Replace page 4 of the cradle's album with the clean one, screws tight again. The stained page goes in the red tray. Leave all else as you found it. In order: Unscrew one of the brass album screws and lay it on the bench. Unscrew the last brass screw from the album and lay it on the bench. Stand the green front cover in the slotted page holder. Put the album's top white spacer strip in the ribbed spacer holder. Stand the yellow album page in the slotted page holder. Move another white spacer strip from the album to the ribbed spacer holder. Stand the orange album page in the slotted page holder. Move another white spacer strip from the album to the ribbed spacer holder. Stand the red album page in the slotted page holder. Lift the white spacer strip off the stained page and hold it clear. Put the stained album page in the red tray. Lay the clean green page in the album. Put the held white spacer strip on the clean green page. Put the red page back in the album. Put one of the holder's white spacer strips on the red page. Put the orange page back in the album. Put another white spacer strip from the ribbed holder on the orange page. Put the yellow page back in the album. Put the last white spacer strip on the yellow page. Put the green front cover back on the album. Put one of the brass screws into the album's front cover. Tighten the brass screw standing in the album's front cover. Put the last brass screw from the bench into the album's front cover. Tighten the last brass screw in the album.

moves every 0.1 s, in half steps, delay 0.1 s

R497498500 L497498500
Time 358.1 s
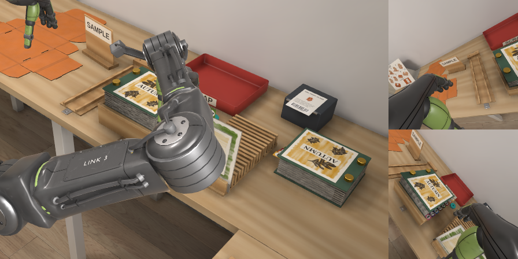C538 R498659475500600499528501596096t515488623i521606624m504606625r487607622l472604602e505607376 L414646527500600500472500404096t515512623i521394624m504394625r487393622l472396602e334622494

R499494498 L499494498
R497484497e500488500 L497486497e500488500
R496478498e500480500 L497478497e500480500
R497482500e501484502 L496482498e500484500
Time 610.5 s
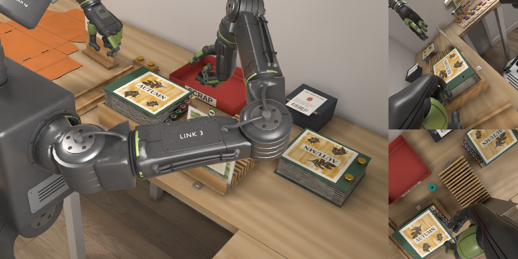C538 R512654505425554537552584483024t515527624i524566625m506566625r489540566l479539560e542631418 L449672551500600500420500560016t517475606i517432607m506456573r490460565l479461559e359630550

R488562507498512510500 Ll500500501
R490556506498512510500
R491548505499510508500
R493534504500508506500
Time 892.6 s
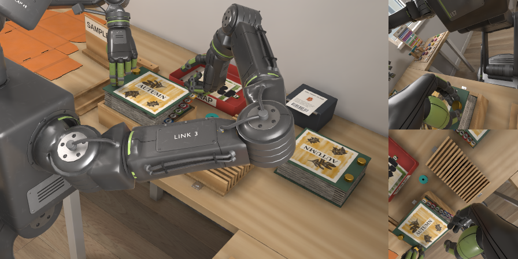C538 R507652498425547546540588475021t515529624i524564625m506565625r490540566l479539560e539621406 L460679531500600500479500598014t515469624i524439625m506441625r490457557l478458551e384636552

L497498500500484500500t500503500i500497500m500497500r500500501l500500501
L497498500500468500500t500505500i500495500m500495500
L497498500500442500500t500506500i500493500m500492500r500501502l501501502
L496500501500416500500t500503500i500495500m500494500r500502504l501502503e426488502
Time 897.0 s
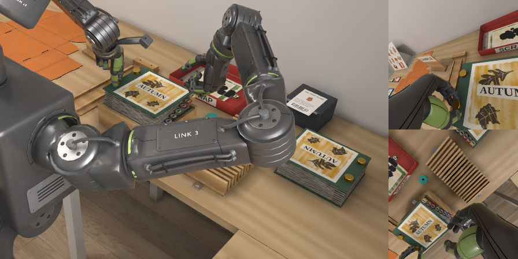C538 R507652498425547546540588475021t515529624i524564625m506565625r490540566l479539560e539620406 L460679530499600500474500404013t515467624i524438625m506440624r491460559l479460553e393599537

L497498500499604498500r499499498l500499498e399522532
L497498500500602500500
L499498498502600499500
L499498498502592499500r500499499l500499499e423530514
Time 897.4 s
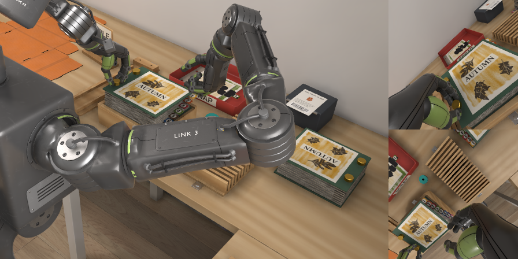C538 R507652498425547546540588475021t515529624i524564625m506565625r490540566l479539560e539620406 L460679530499600500420500440013t515467624i524438625m506440624r490459557l478459552e372605544

L499498498499580498500e450514503
L499498498500574500500
L499498498502572499500t501487496r500499499
L499496498502570499500t501491497i499506498m500504499e479566525
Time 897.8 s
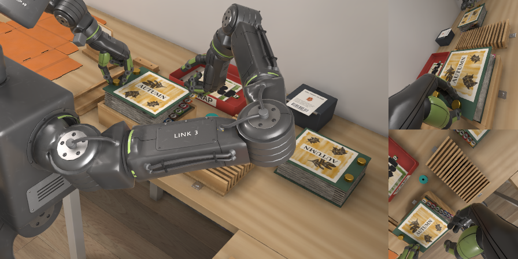C538 R507652498425547546540588475021t515529624i524564625m506565625r490540566l479539560e539620406 L460679531500600500400500492013t515467624i524438625m506440625r490458556l478458551e364610545

L500496500500572500500e491594533
L500498500500578500500e509606532
L500498500502586499500e526598525
L499498498502594499500t501488497i499506498
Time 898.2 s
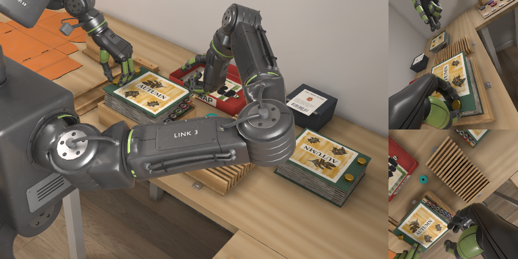C538 R507652498425547546540588475021t515529624i524564625m506565625r490540566l479539560e539620406 L460679531500600500411500547014t516467624i524438625m506440625r490457556l478458551e365630552

L499496498500600500500i499507498
L500496500500604500500t500487496i499508497m500505498
L499496498502602499500e591510497
L499496498502570499500t500488496
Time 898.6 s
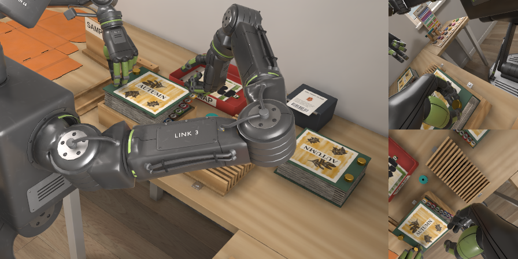C538 R507653498425547546540588475021t515529624i524564625m506565625r490540566l479539560e539620406 L460679531500600500473500596013t515467624i524438625m506440625r490457556l478458551e381637552

L499496498500530500500t500487496
hold
hold
L499496498502498499500t501488496i499507498
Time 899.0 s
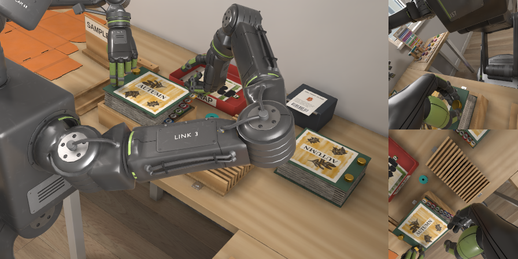C538 R507652498425547546540588475021t515529624i524564625m506565625r490540566l479539560e539621406 L460679531500600499479501598013t515467624i524438625m506440625r490457556l478458551e385637552

L499496498502492499500t500495498i499503499m500502499
L497496500500480500500t500501500i500499500m500499500
L497498500500462500500t500503500i500497500m500497500
L496498498500434500500t500504500i500495500m500495500e440488503
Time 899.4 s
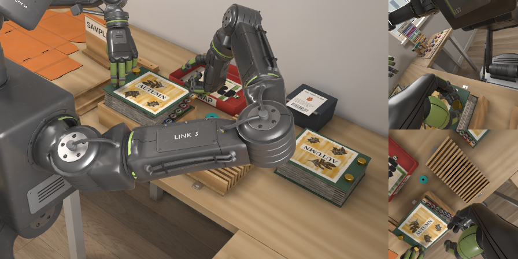C538 R507652498425547546540588475021t515529624i524564625m506565625r490540566l479539560e539621406 L460679531500600500464500593017t515469624i524437625m506439625r490457556l478458551e381637552

L494500499500410500500t500506500i500494500m500494500r500500503l500501503
L494498499500400500500i500497500m500495500r500501504
L496500498500400500500t500502500r500502507l501502506e434460490
L497498497499408498500l500501503
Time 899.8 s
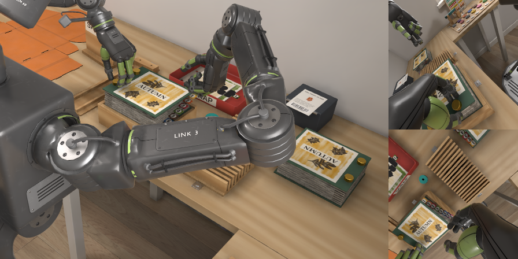C538 R507652498425547546540588475021t515529624i524564625m506565625r490540566l479539560e539620406 L460679531500600501409499542027t515474624i524432625m506433625r490459561l478460555e365631552

L497498497499418498500r500500504l500500503e471454488
L497498497499422498500r500500502l500500502
L497498497500424500500r500500502
L500498497498422501500e521454490
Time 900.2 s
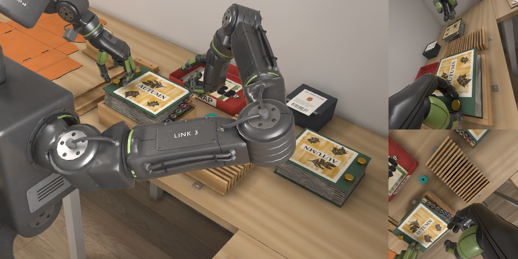C538 R507652498425547546540588475021t515529624i524564625m506565625r490540566l479539560e539620406 L459679530500600501400500493027t515474624i524432625m506432625r490459564l478460558e362622549

L500498497500418500500r500500502l500500501
L499498498500412500500
L499498498499406498500e575464490
L500498497500398500500
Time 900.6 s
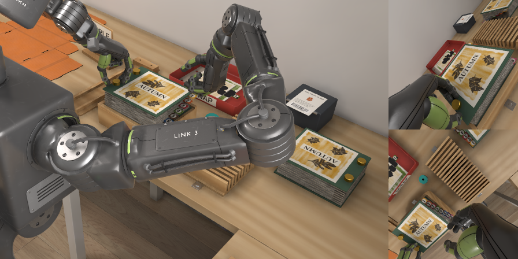C538 R507652498425547546540588475021t515529624i524564625m506565625r490540566l479539560e539620406 L459679530500600500424500435027t514474624i524432625m506432625r490459566l478460559e372613547

L500498497500394500500t501500500l501501501
L502498499500394500500e606476474
L499500498498394501500
L499498498498394501500e594492469
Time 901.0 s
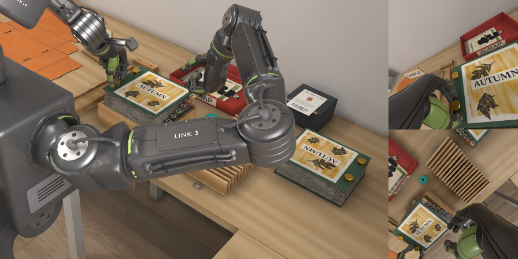C538 R507652498425547546540588475021t515529624i524564625m506565625r490540566l479539560e539620406 L460679530501600500500500400027t515474624i524432625m506432625r490459566l479461560e394608543

L497498497498394501500e584482461
L496500498500396503500e572484461
L497498500498396501500e560490463
L499500498498396501500e551492465
